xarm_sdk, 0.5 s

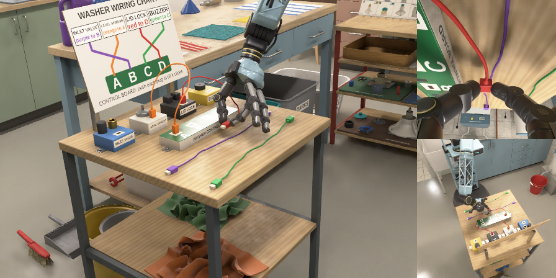R 798 -18 57, 5 59 -81, -100 6 -1, 13, tips 0 -20 176, 30 108 170, 0 16 178, -30 107 170. Base. Camera 40 1140 619, 53 -74 -41, -82 -57 -5
arm.set_servo_cartesian([797.8, -18.2, 56.7, -179.0, 36.0, -92.9])
arm.set_gripper_position(73)
arm.move_thumb(0.0, -20.4, 176.1)
arm.move_index(30.3, 107.6, 169.8)
arm.move_middle(0.0, 16.0, 178.4)
arm.move_ring(-30.3, 107.3, 169.8)
base.move(0.0, 0.0, 0.0)

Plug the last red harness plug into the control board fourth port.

arm.set_servo_cartesian([810.4, -35.9, 98.0, -169.5, 10.6, -79.0])
arm.set_gripper_position(0)
arm.move_thumb(0.0, -11.8, 172.6)
arm.move_index(30.3, 96.2, 175.6)
arm.move_middle(0.0, 2.2, 172.9)
arm.move_ring(-30.3, 96.9, 175.5)
